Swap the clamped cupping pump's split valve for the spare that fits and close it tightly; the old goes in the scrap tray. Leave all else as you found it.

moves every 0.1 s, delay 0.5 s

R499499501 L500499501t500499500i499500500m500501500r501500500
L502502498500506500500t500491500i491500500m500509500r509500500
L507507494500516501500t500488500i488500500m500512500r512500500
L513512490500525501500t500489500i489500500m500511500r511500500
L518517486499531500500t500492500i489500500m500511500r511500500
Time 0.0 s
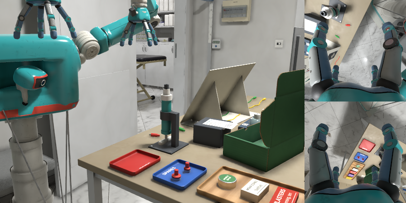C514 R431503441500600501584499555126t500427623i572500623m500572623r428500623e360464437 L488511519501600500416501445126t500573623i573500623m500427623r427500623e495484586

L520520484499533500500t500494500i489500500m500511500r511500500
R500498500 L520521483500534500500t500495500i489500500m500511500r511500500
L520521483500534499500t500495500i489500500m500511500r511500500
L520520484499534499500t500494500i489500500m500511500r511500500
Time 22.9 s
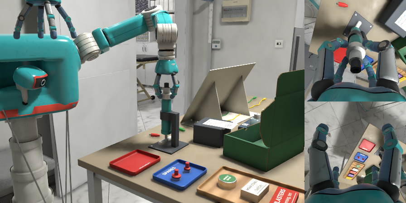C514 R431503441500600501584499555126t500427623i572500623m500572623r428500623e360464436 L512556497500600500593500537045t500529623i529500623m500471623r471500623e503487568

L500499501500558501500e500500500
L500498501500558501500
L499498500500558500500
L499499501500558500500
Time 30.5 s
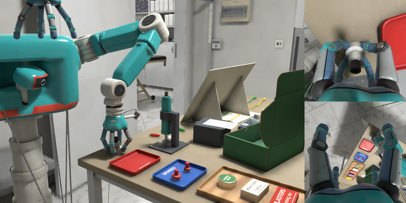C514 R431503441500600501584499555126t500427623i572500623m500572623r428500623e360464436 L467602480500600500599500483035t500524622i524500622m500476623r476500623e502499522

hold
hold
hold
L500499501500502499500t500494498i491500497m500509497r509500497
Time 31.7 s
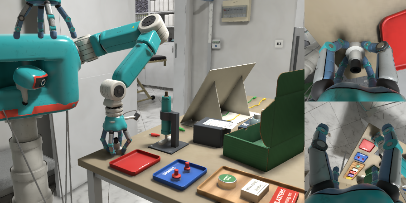C514 R431503441500600501584499555126t500427623i572500623m500572623r428500623e360464436 L467602480500600500597500476040t500527623i527500623m500474623r474500623e502499522

L505458503e498475521
L512454506
L519454508
L525457510
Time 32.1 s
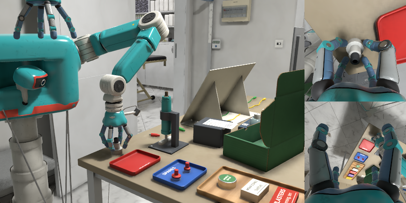C514 R431503441500600501584499555126t500427623i572500623m500572623r428500623e360464436 L467595480500600500597500476049t500531623i531500623m500469623r469500623e502495525

L528459512
L529459512501500501500
L529459512
L530461512
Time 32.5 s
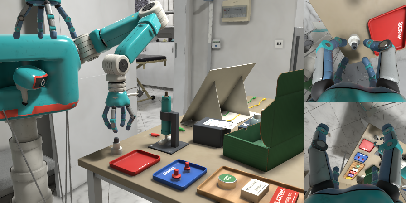C514 R431503441500600501584499555126t500427623i572500623m500572623r428500623e360464436 L474574483501600499597499476050t500532623i532500623m500468623r468500623e502485538

L532463513
L536469514e497499523
L539478516e497501520
L535488515
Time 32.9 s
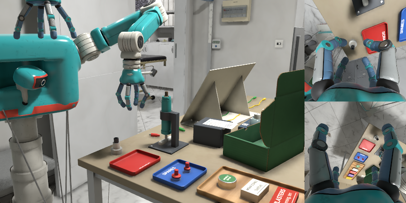C514 R431503441500600501584499555126t500427623i572500623m500572623r428500623e360464436 L487556488500600500597500476050t500532623i532500623m500468623r468500623e502482555

L528495512
L521498508
L515499506
L508499504
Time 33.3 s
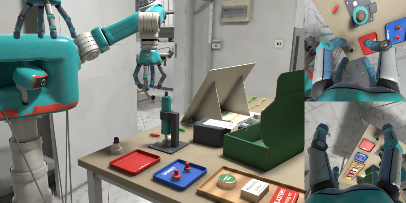C514 R430503441500600501584499555126t500427623i572500623m500572623r428500623e360464436 L504544494500600500597500476050t500532623i532500623m500468623r468500623e501482565

hold
hold
hold
L499507500t500492500i492500500m500508500r509500500
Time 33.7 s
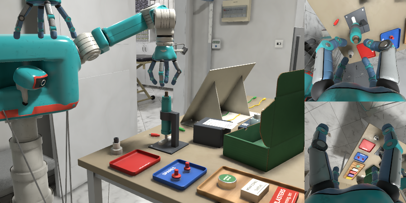C514 R431503441500600501584499555126t500427623i572500623m500572623r428500623e360464436 L512544496500600500597500476050t500532623i532500623m500468623r468500623e501484569

L499515500t500496500i497500500m500503500r503500500
L499516501t500494498i490500497m500510497r510500497
L499514501t500495500i495500500m500505500r506500500
L499510501499500500500t500496500r504500500
L499507501t500498501i498500501m500502501r502500501
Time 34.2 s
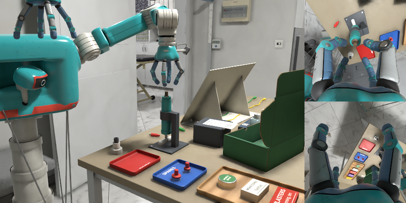C514 R431503441500600501584499555126t500427623i572500623m500572623r428500623e360464436 L512544497501600500597500476050t500532623i532500623m500468623r468500623e501484569

L500503501r502500500
Lt500493498i489500496m500511496r511500496
Lt500498500i498500500m500502500r502500500
Lt500496499i494500498m500506498r506500498
